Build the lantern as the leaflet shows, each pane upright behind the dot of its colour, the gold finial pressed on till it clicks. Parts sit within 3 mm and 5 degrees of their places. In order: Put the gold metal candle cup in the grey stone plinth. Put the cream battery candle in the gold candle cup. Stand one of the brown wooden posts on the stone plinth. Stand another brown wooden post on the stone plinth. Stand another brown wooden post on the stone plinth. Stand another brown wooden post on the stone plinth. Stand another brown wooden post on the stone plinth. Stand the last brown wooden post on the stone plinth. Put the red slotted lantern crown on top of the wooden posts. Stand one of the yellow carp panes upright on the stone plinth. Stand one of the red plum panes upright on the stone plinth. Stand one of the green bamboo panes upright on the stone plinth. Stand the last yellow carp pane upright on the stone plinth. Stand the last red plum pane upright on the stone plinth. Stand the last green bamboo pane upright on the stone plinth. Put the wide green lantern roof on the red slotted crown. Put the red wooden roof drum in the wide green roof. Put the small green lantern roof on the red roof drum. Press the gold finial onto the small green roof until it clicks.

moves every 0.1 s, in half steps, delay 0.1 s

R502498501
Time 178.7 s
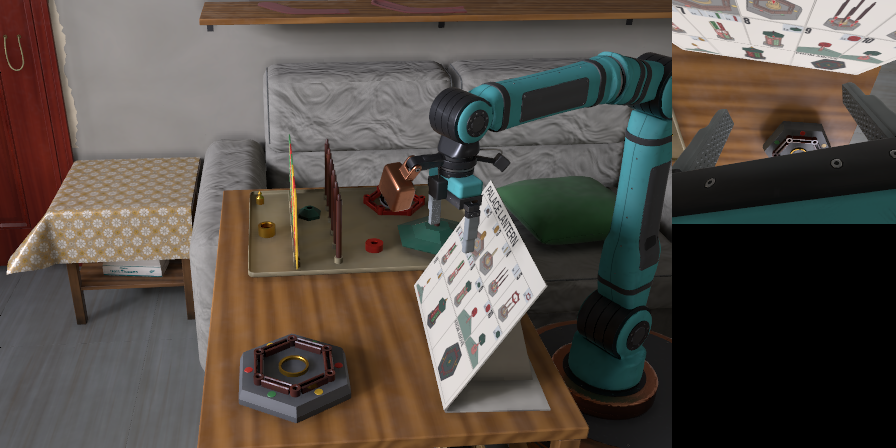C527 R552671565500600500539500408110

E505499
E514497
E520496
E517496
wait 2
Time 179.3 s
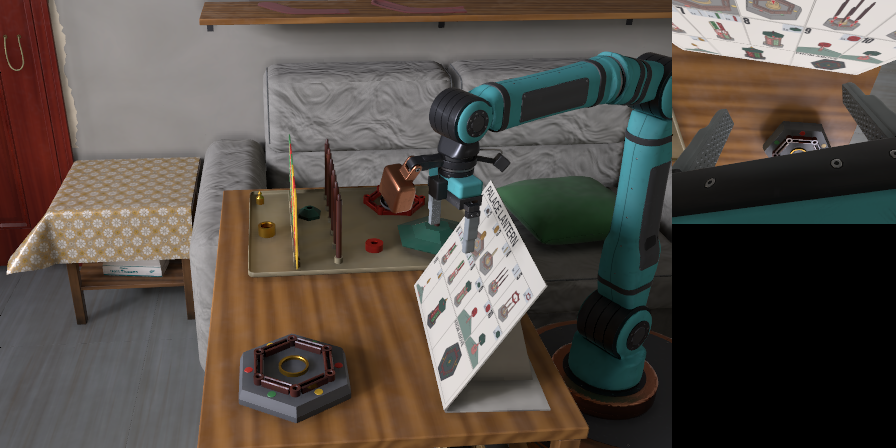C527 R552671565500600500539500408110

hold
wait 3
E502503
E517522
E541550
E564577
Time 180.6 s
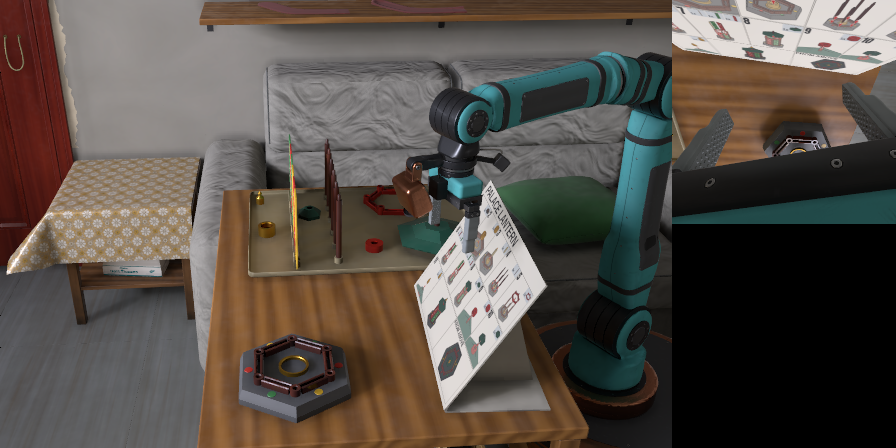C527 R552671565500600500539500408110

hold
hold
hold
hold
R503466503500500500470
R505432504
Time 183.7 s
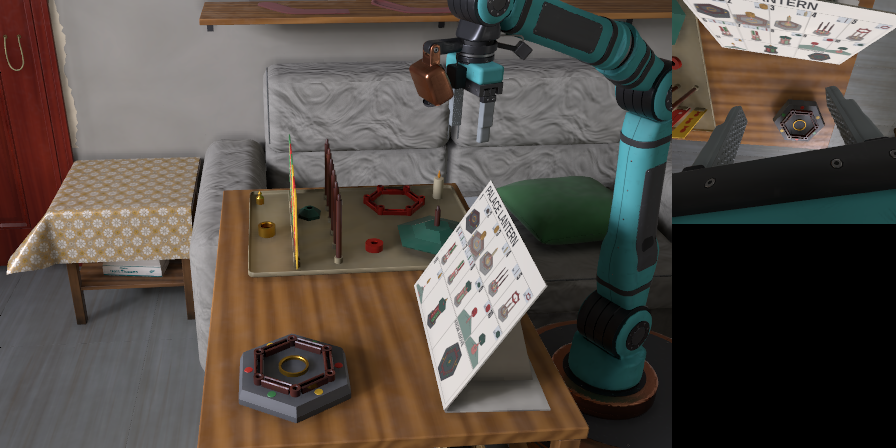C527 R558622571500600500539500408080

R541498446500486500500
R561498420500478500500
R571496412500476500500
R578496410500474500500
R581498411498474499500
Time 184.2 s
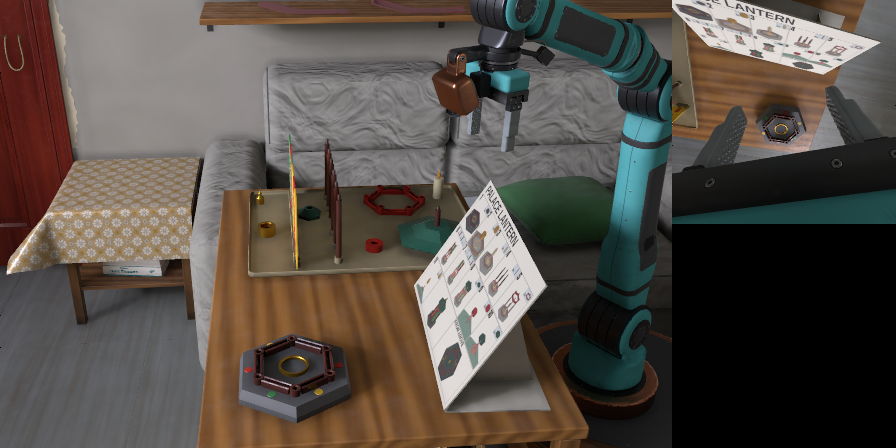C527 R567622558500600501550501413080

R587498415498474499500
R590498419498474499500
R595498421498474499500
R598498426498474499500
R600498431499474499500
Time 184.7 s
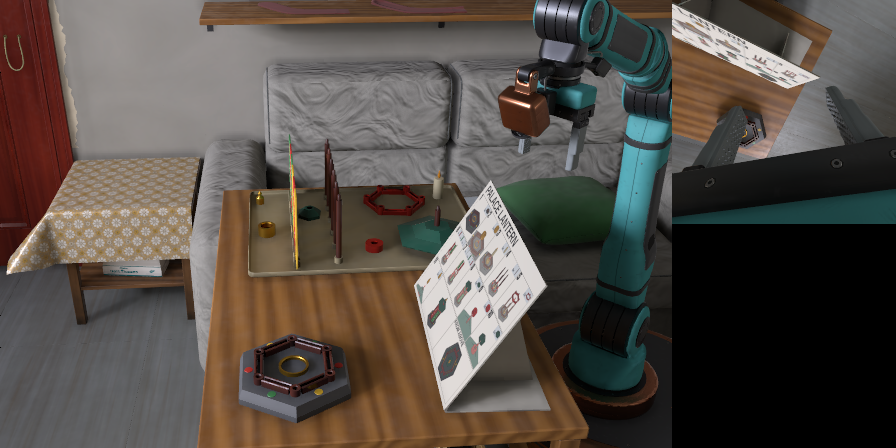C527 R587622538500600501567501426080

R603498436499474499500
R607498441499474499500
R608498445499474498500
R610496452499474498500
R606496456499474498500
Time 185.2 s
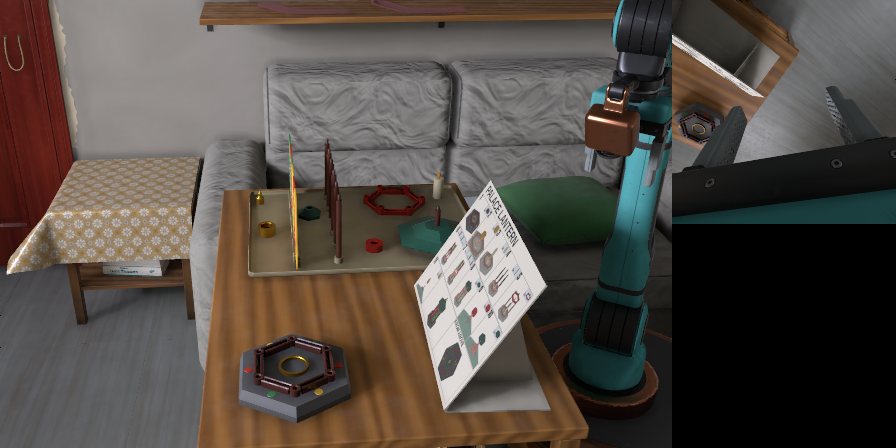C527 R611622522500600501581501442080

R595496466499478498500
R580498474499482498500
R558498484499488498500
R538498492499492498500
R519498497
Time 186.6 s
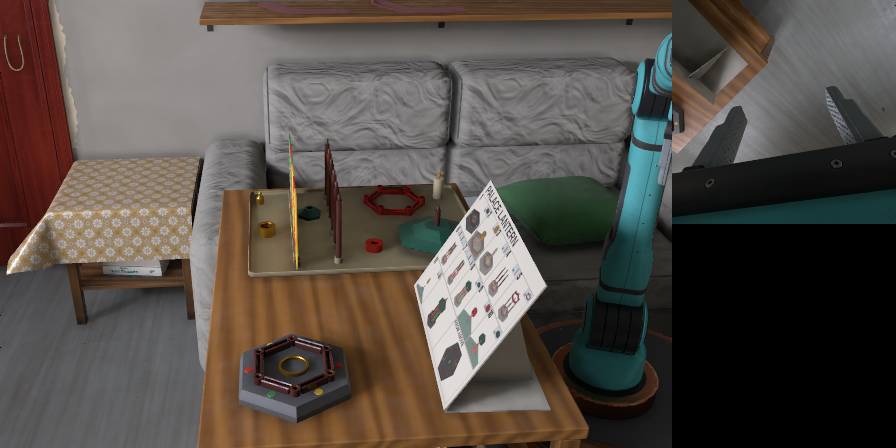C527 R633622513500600501591500457080

hold
B499503497
B497507493
B495513487
B494518482
B492523477
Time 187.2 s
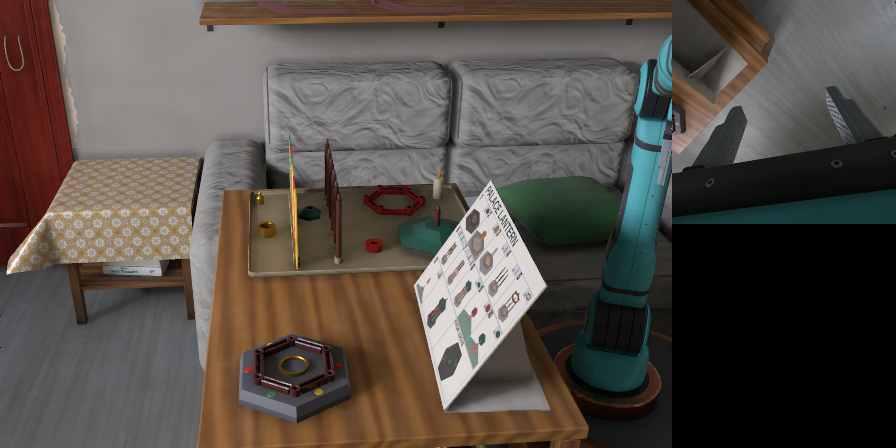C527 R633622512500600501590500456080

B490528472
B489533467
B487538462
B486543457
B485547453
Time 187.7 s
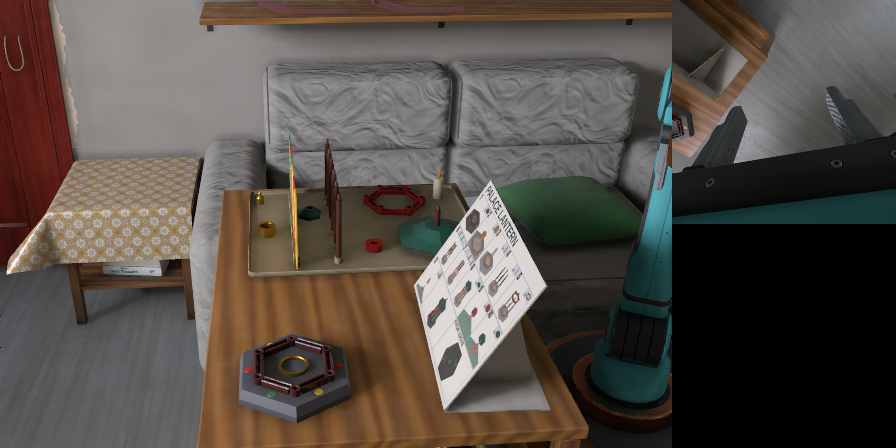C527 R629622506500600500584500446080

B484551449
B482555446
B481559442
B481562439
B481564436
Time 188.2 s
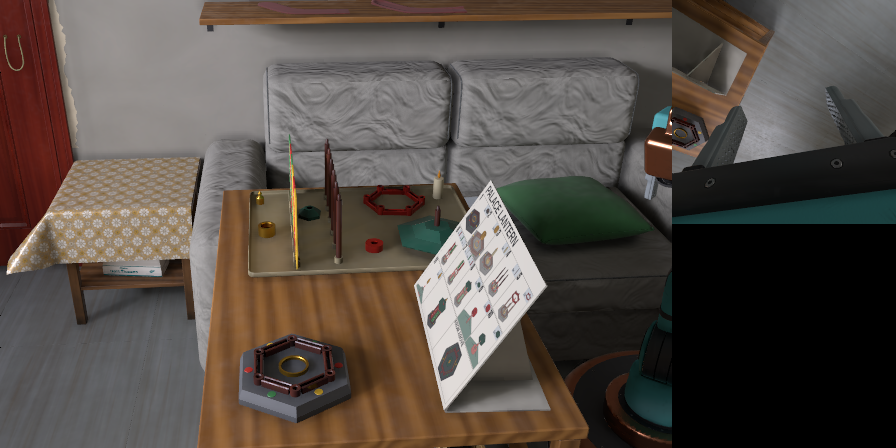C527 R621622496501600500572500431080

B480566434
B479569432
B478571430
B478572429
B478572428
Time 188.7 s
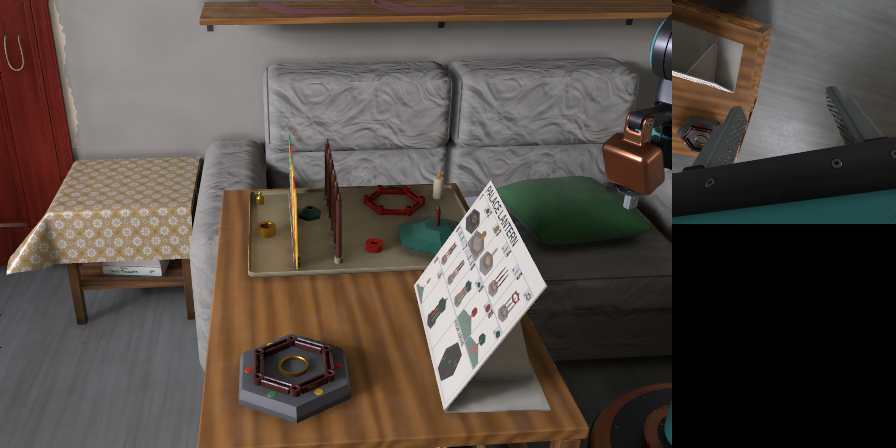C527 R608622486501600500553500415080

B478573428
B478573428
B478572428
B479571429
B479571430
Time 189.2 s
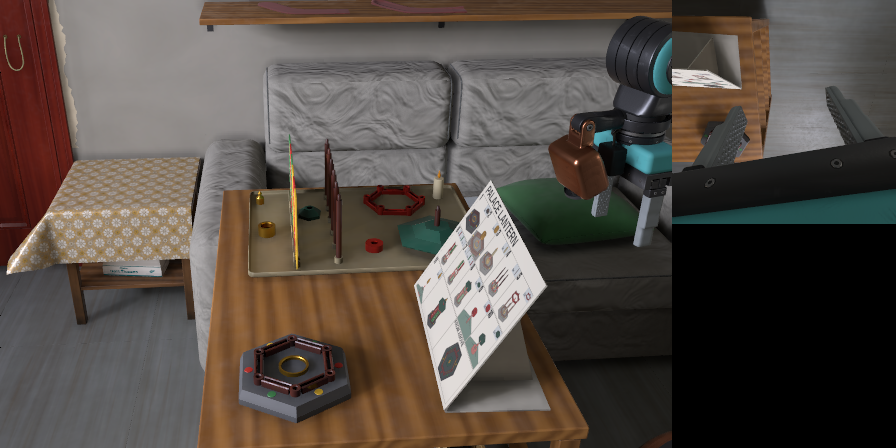C527 R592622480501600500529500404080

B479569432
B479567434
B480564436
B481561439
B482558442
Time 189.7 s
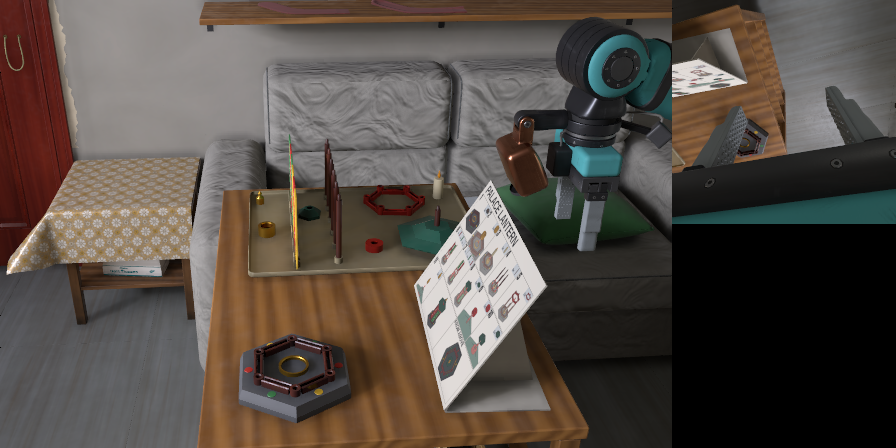C527 R576622477501600500504500400080

B483555446
B484551449
B485547453
B486543457
B487538462
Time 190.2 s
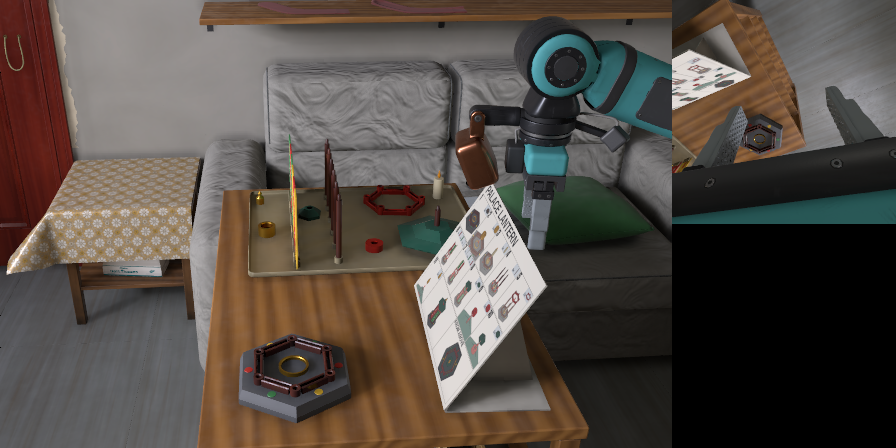C527 R563622478501600500485500401080

B489533467
B490528472
B492523477
B494518482
B496513487
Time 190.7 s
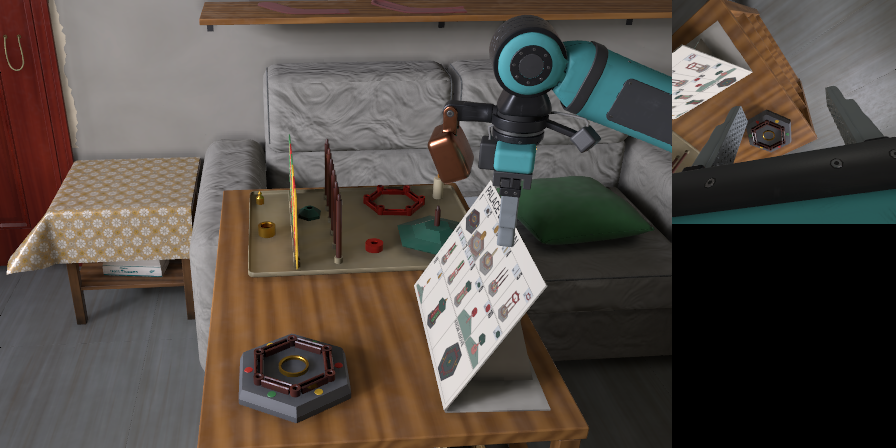C527 R556622480501600500473500404080

B497507493
hold
B499502498
B498506496
B496510493
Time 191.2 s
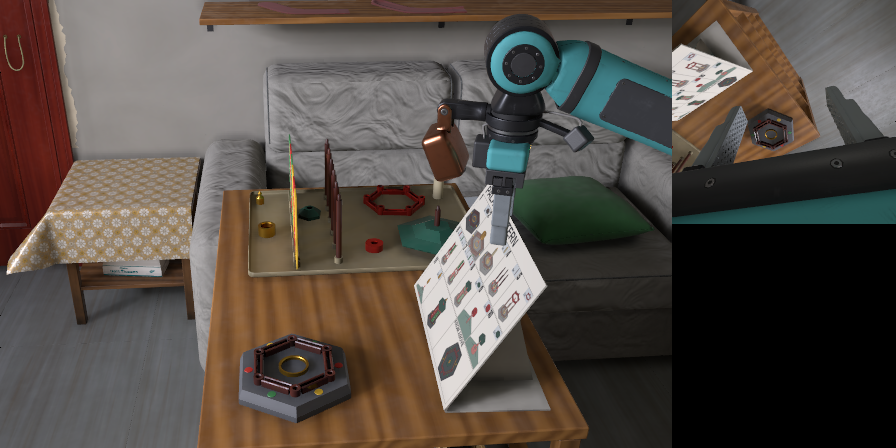C527 R555622481501600500471500404080

B495514491
B493517488
B492521486
B491525483
B490528481
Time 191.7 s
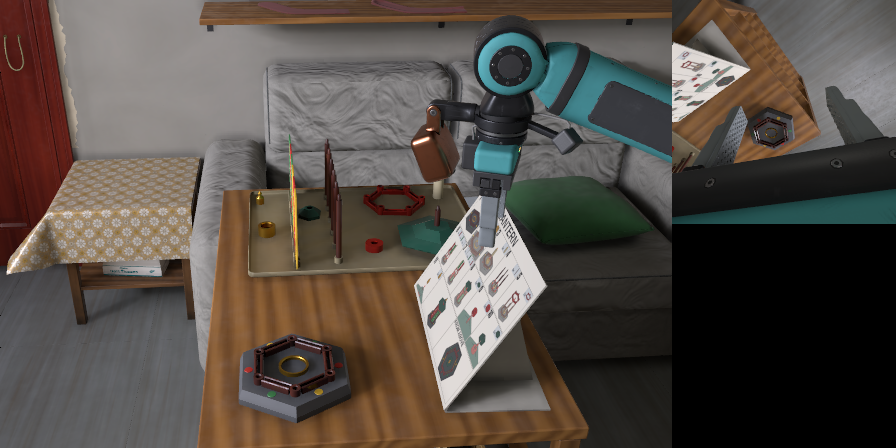C527 R550622479501600500467500406080

B488531478
B487535476
B486538474
B485541472
B484544469
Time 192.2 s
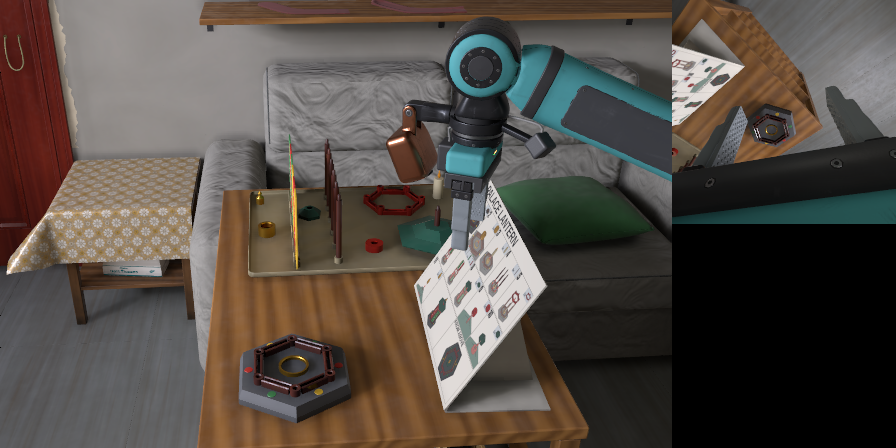C527 R542622477501600500460500409080

B483548467
B482550466
B481553464
B480555462
B479558460
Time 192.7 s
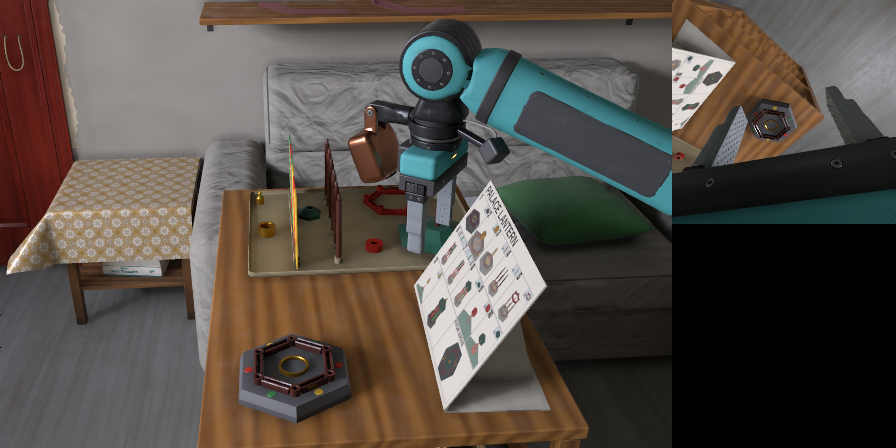C527 R528622474500600500449500414080

B479560459
B478563458
B477564456
B477566455
B477568454
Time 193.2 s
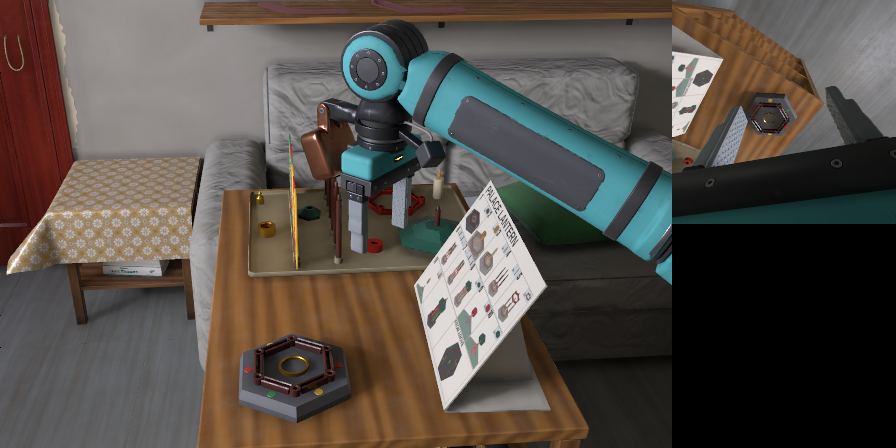C527 R511622474500600499436500423080

B476569453
B476570452
B475572451
B475573450
B475573450
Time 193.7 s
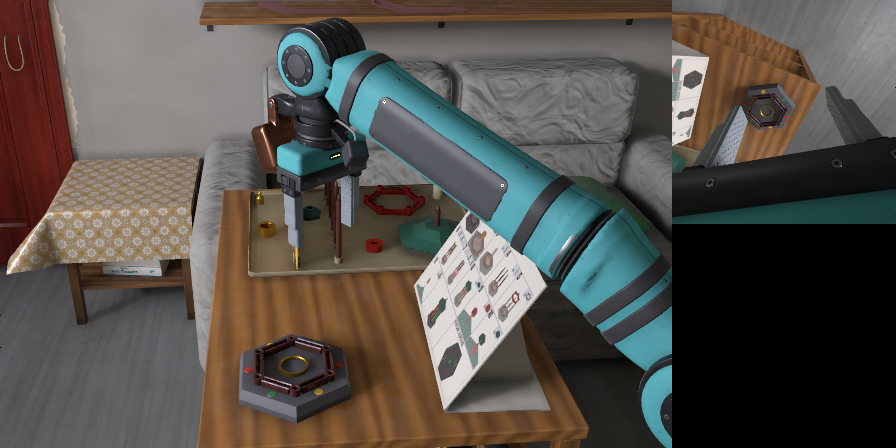C527 R493622476500600499424500435080

B475573450
B475574450
B475574450
B474574450
B474574450
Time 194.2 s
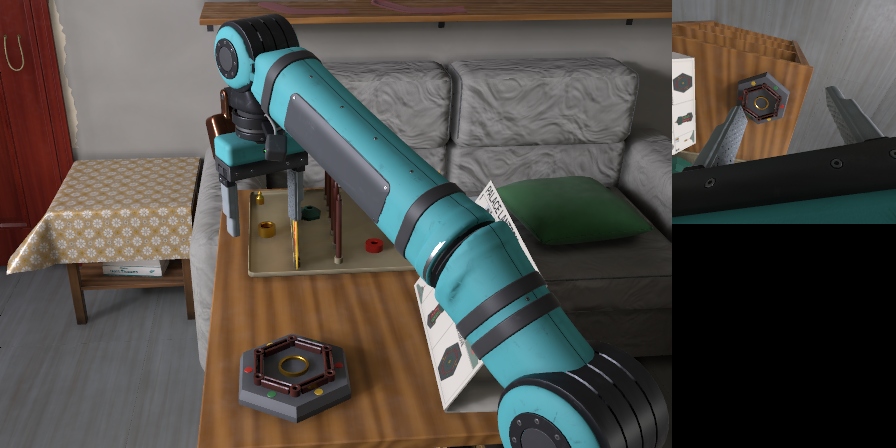C527 R473622482500600499413500451080

B475573450
B476572450
B476572451
B475571452
B476569453
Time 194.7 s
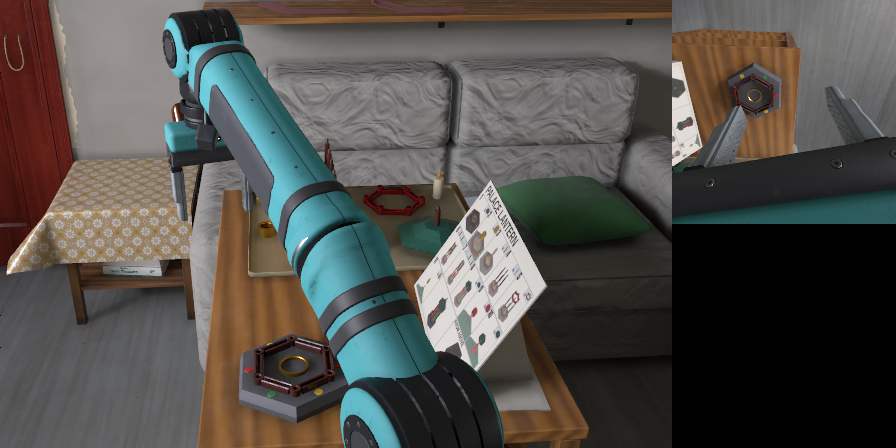C527 R456622492500600499405500468080

B476568453
B477567454
B477565456
B478562458
B479560459
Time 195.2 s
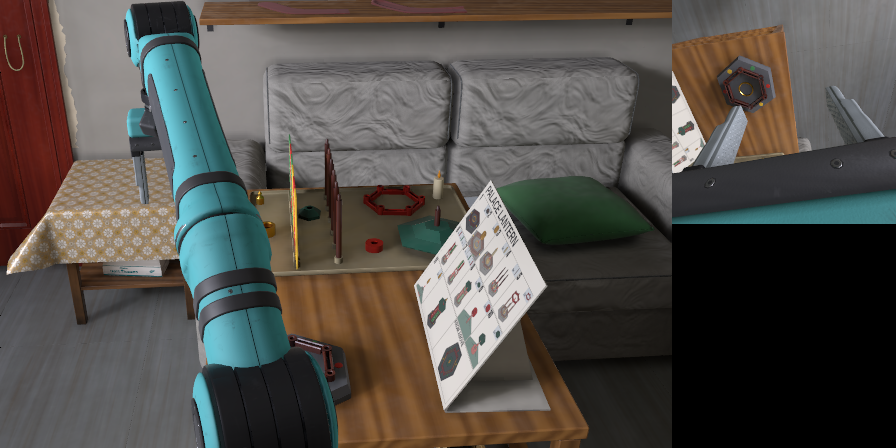C527 R441622504500600499401500484080

B480558460
B480556461
B481554463
B482551465
B483548468
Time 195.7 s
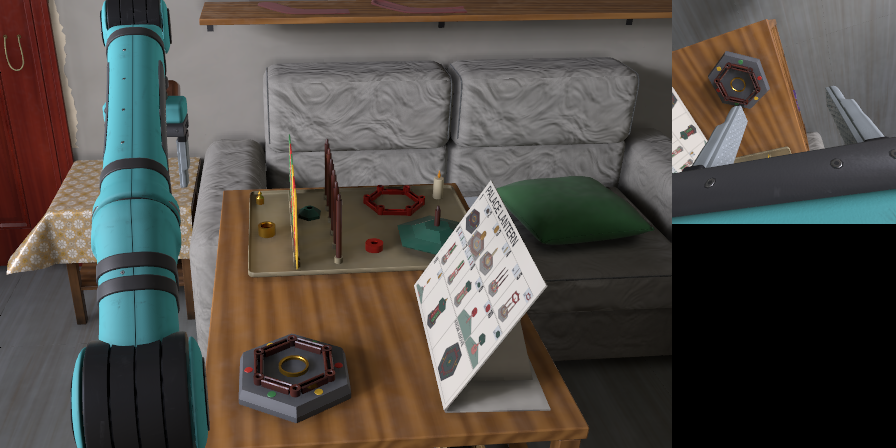C527 R430622516500600499400500499080

B484545470
B485542471
B486538473
B487535476
B488532478
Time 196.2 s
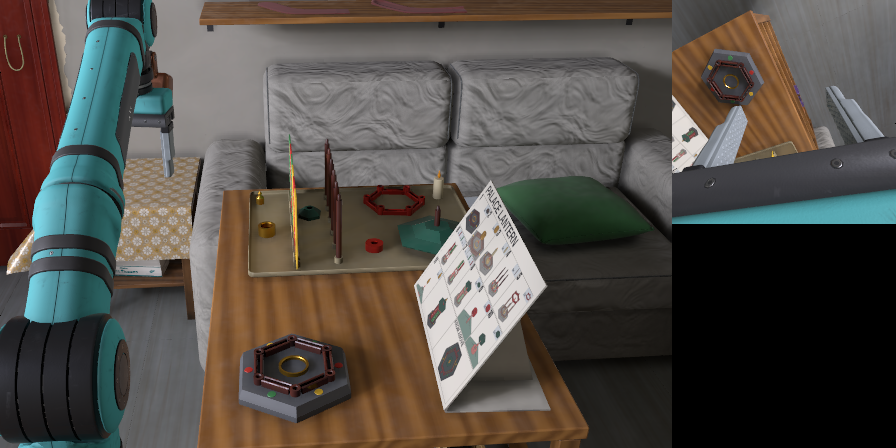C527 R423622526500600499400500510080

B489529480
B490525483
B492521485
B493518487
B495514490
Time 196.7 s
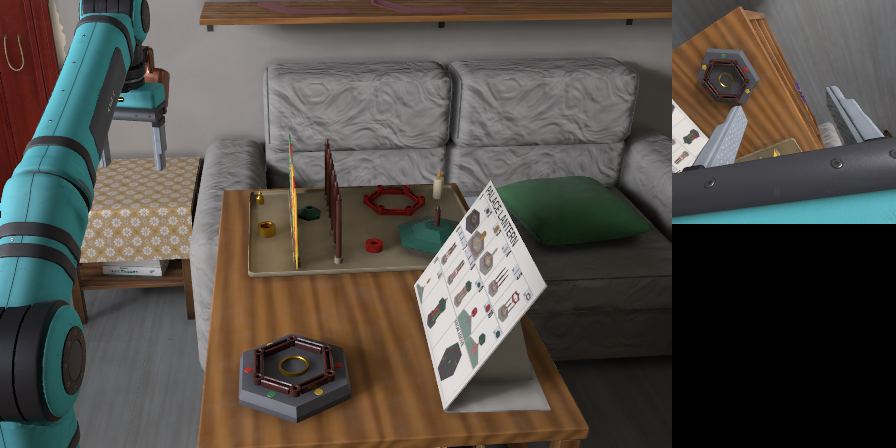C527 R419622532500600499401500517080

B496510493
B497507496
hold
hold
hold
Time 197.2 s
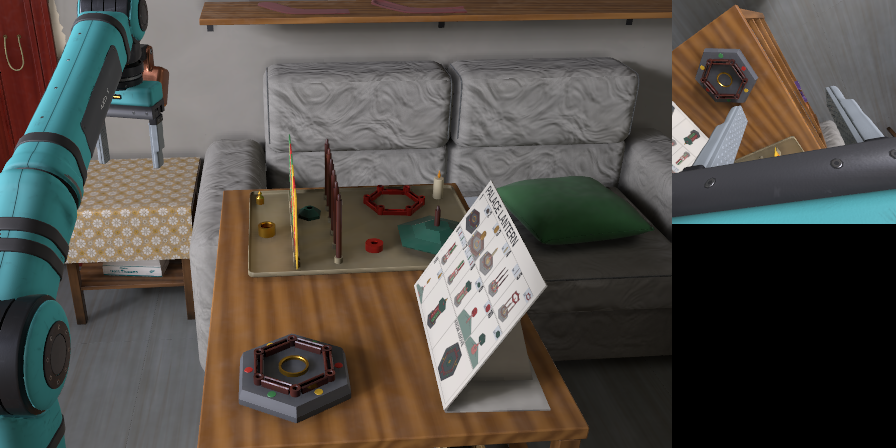C527 R418622535500600499402500519080

hold
hold
hold
B500503498
B500508496
B500514494
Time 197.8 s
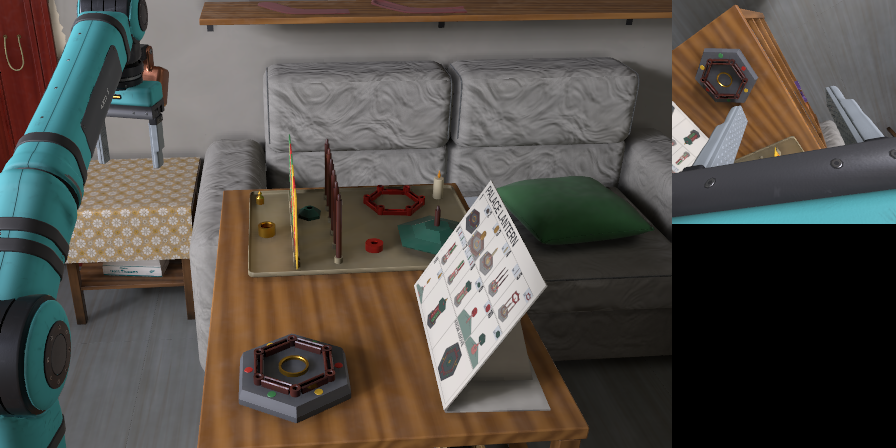C527 R418622535500600499402500519080

B499518492
B499522489
B500527487
B500532485
B499536483
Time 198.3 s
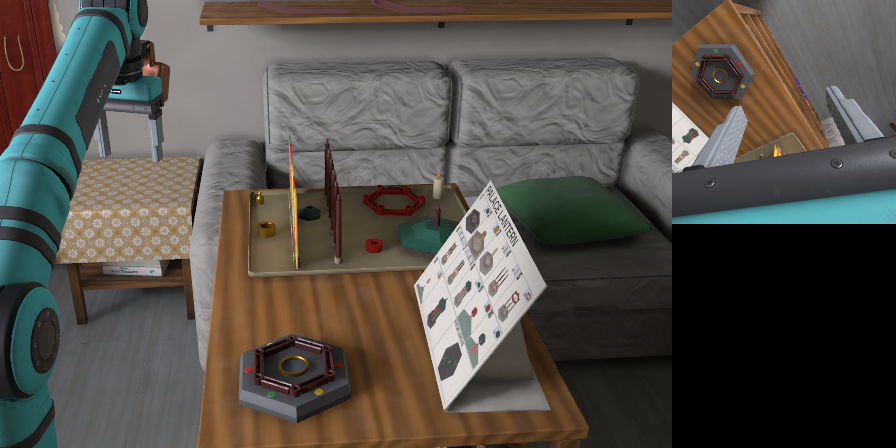C527 R416622542500600499403500523080

B499540481
B500544480
B500548478
B500552476
B500556474
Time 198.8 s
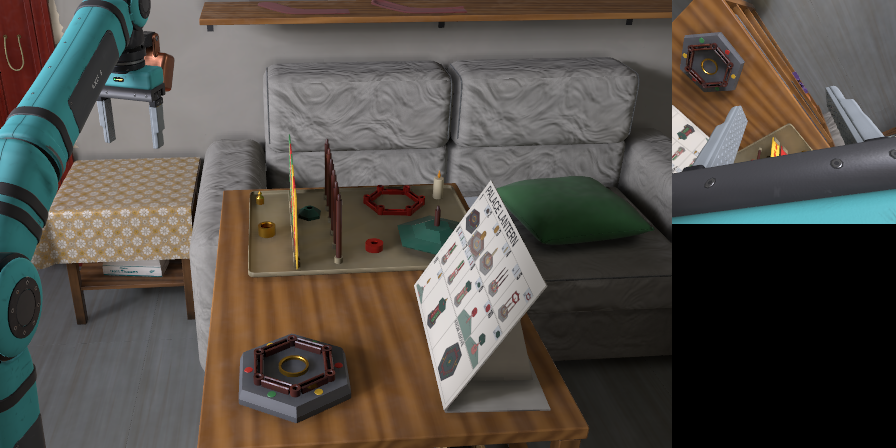C527 R414622558500600499404500529080

B500559472
B500561470
B500564469
B500567469
B500570468
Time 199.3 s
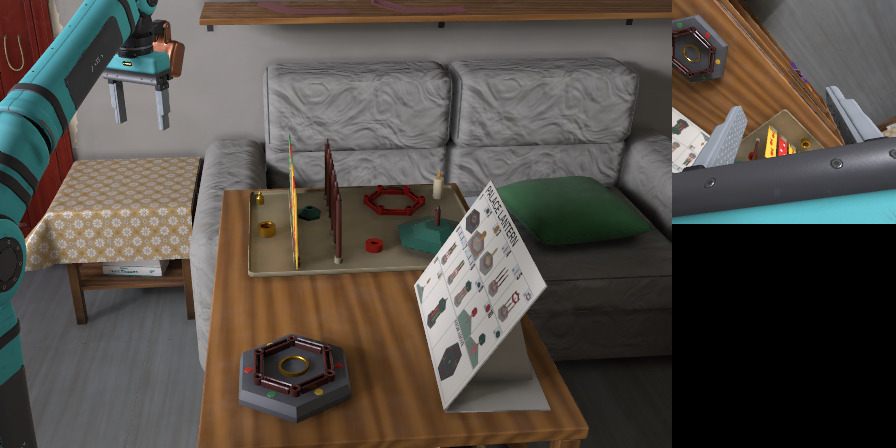C527 R413622582500600499408500539080

B500572466
B500573465
B500574465
B500575465
B501577464
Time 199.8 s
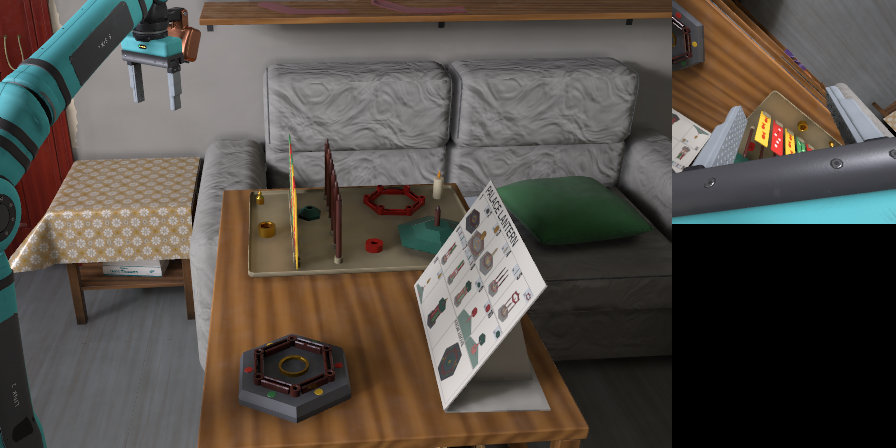C527 R414622610500600499414500550080

B501577463
B500577463
B500577464
B500577464
B501577464
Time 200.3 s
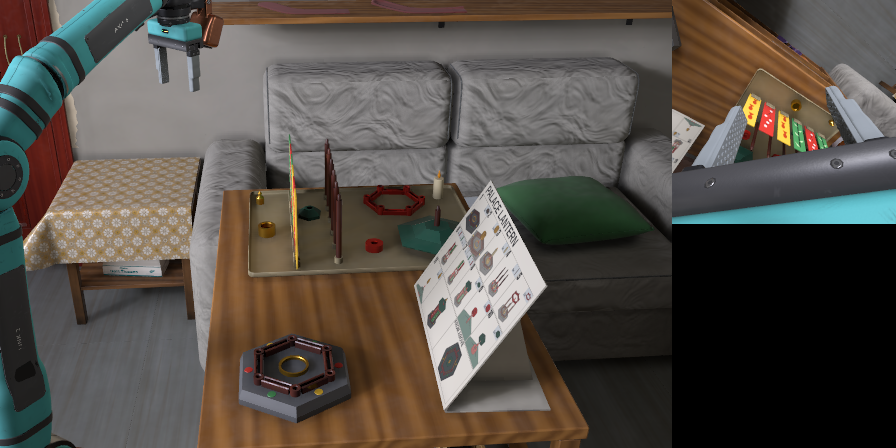C527 R419622639500600500421500562080

B501576464
B500574465
B500572466
B500570467
B500568468
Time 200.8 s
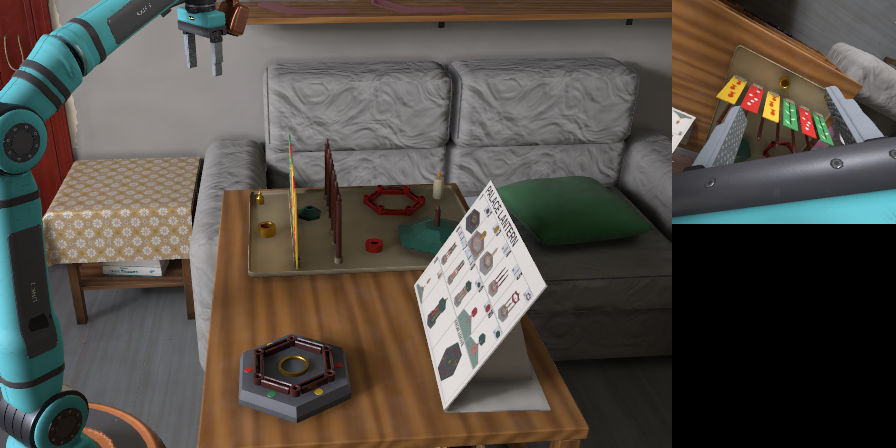C527 R429622668499600500430500571080

B500566469
B500564470
B500561471
B500557473
B500553475
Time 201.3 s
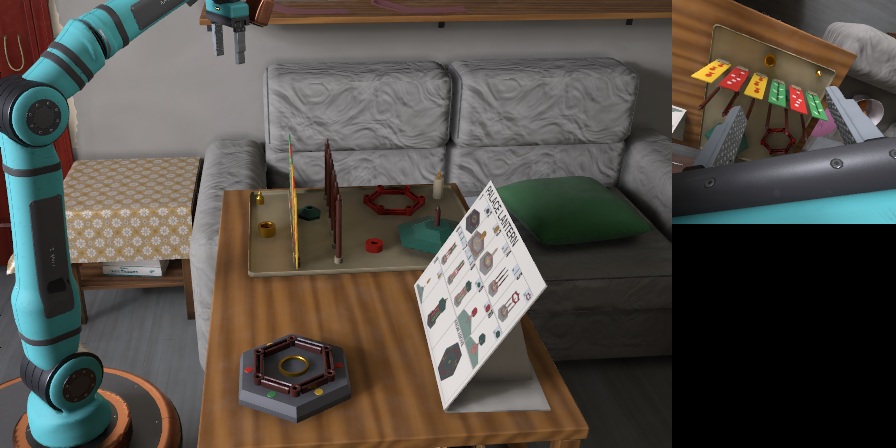C527 R440622691499600500439500579080

B500550476
B500547478
B500543480
B499538482
B499534484
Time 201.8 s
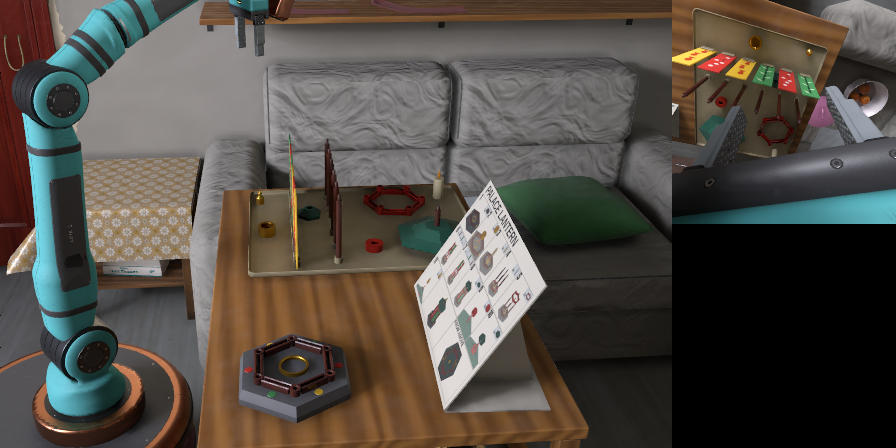C527 R450622708499600500445500584080

B499529486
B500525488
B500520490
B500516493
B500511495
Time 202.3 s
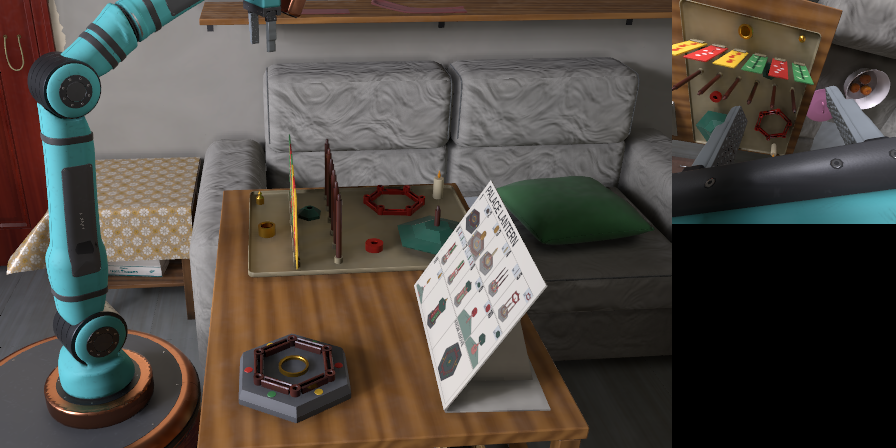C527 R456622716499600500450500586080

B500506497
hold
hold
hold
hold
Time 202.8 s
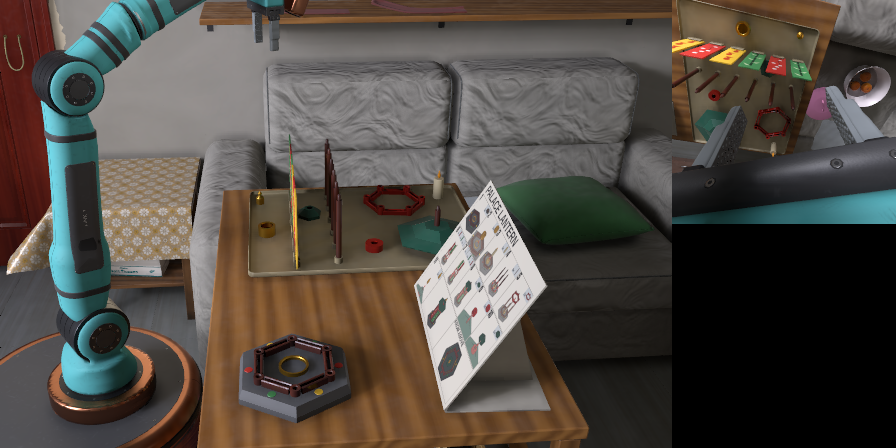C527 R457622718499600500451500587080

R497500494
R496506486
R496534475502504497500
R495564468504506493500
R493592459506512490500
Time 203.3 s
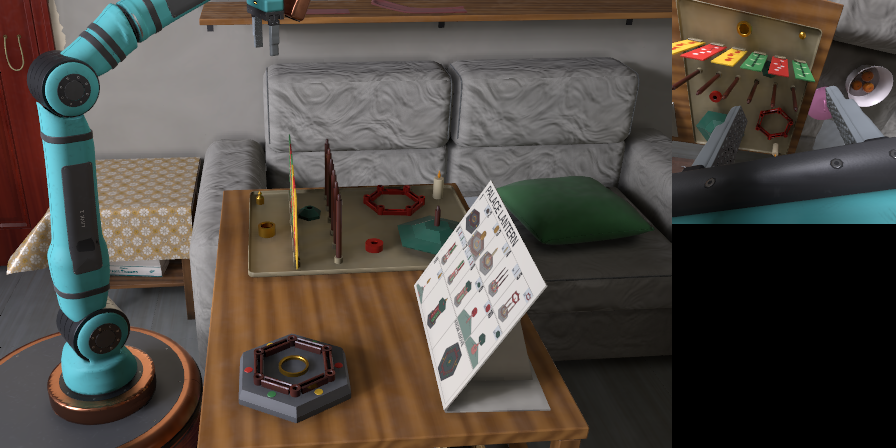C527 R457626716500600500452500588080

R495604459508514486482
R497612458507516483500
R499612457506518483500
R498612457506518483500
R497612455508518482500
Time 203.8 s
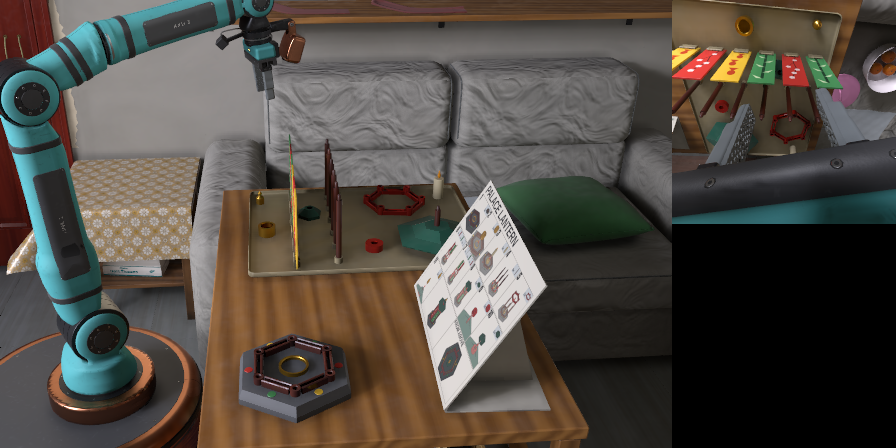C527 R457651706512599505463500593062

R497612458507516481500
R496610456505516480500
R499610458504518482500
R498610458503518482500
R499612458505518483500
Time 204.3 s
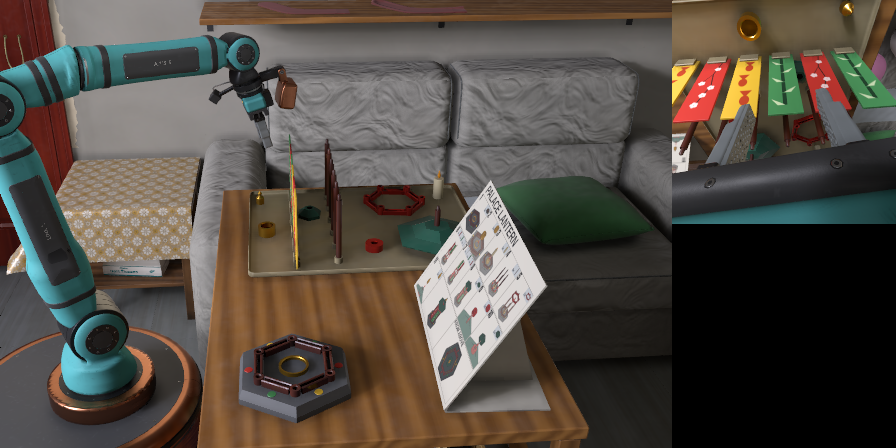C527 R457678696526596506476500597062

R497612458504516481500
R498612461504516480500
R498612463501516482500
R498610469500514488500
R497604475501508492500
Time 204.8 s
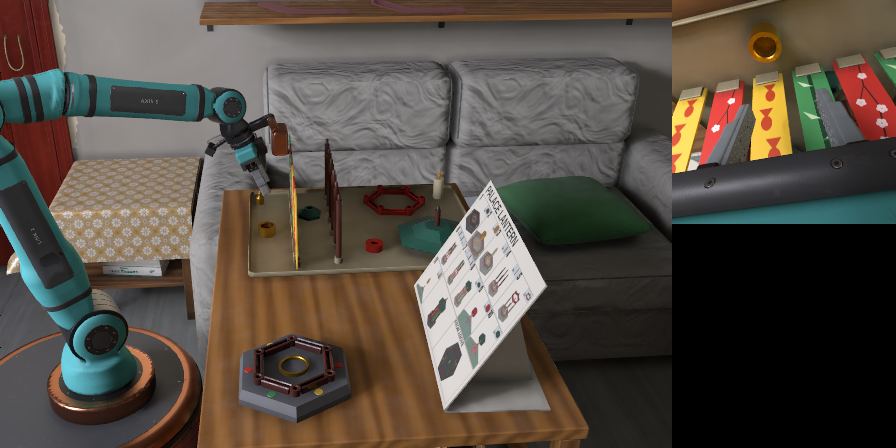C527 R457705687540592504489500599062

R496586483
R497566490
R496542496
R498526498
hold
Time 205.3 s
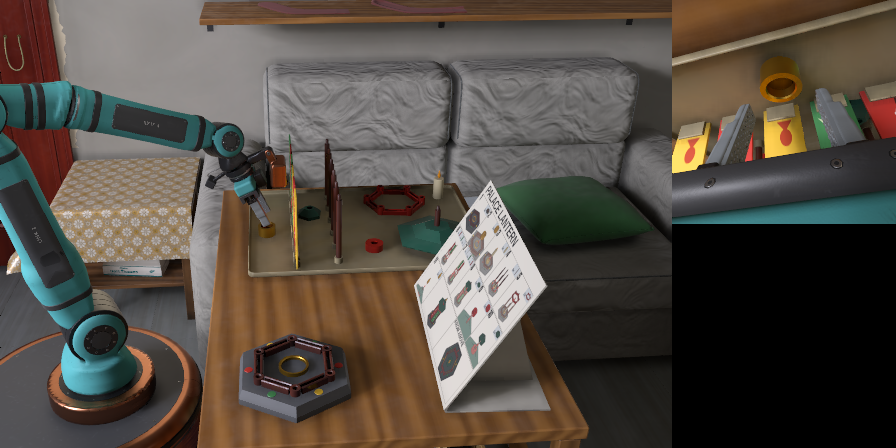C527 R457722684542591504492500600062

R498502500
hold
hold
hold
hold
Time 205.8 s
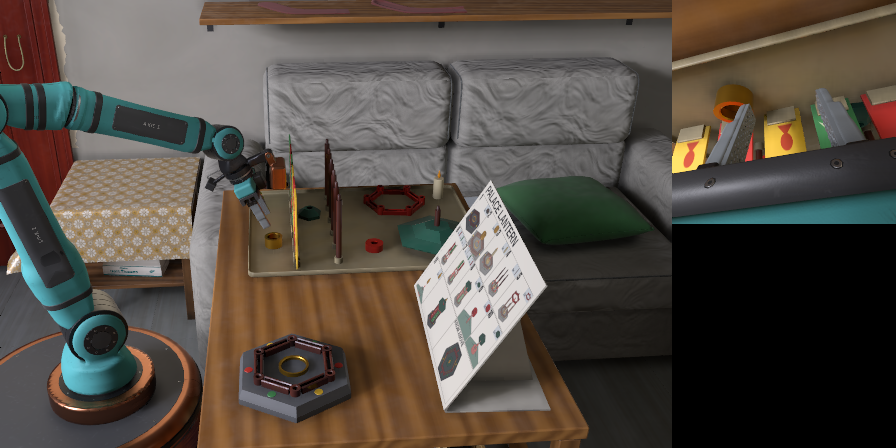C527 R457723684542591504492500600062

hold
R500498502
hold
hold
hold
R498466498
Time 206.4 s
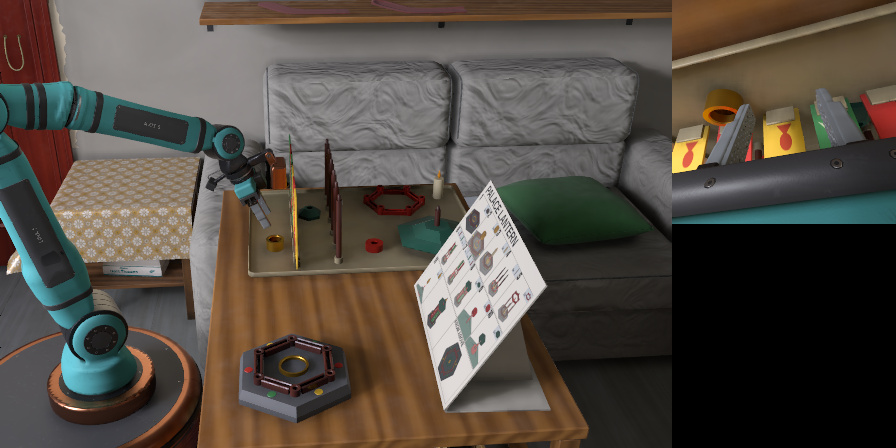C527 R457723684542591504492500600062

R498436496
R501408490
R503406484500500498500
R510424473501500494500
R516452459501500488500
